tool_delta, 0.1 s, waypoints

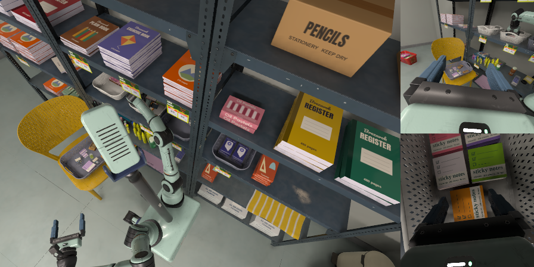R -251 1100 900, 26 84 48, 88 0 -48, 94. L -506 1029 147, -30 12 95, 95 9 29, 94. Camera 2088, 7 85 52, 100 -8 0

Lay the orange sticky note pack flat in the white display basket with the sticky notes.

R518499477504521496500 L500500500
